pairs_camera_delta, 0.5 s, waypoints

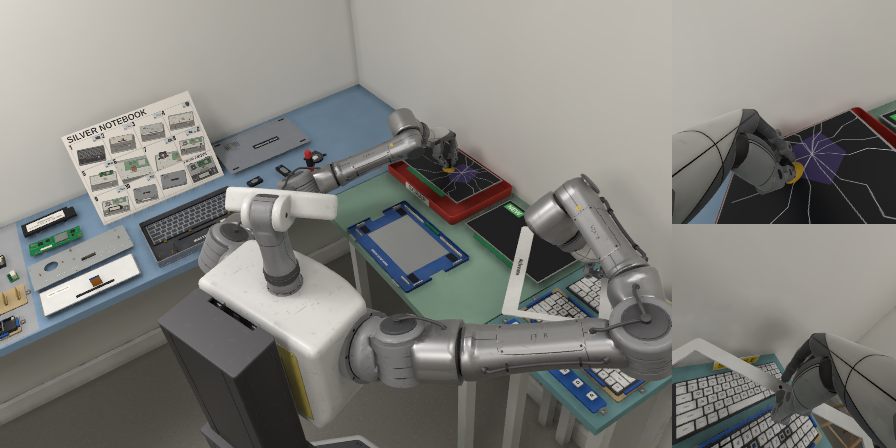R 585 116 1293, 29 67 68, 90 4 -43, 6, tips 17 35 123, 18 66 125, 7 49 68, -11 47 60. L 341 -188 1812, 32 71 62, -73 61 -32, 5, tips 17 -39 133, 27 -58 135, 7 -61 134, -11 -47 60. Camera 1177, -13 -74 -66

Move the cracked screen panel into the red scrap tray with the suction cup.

R: rotation rx=+0.0 ry=+0.0 rz=+0.1 grip=-6 thumb thumb_x=+1 thumb_y=+10 thumb_z=-4 index index_x=+1 index_y=-9 index_z=-4 middle middle_x=+0 middle_y=-1 middle_z=+0 ring ring_x=+0 ring_y=+0 ring_z=+0 | L: position x=+2 y=+9 z=+6 rotation rx=+0.1 ry=+0.0 rz=-0.1 grip=-5 thumb thumb_x=+2 thumb_y=-21 thumb_z=-8 index index_x=-4 index_y=+11 index_z=-5 middle middle_x=-1 middle_y=+9 middle_z=-4 ring ring_x=+0 ring_y=+1 ring_z=+0
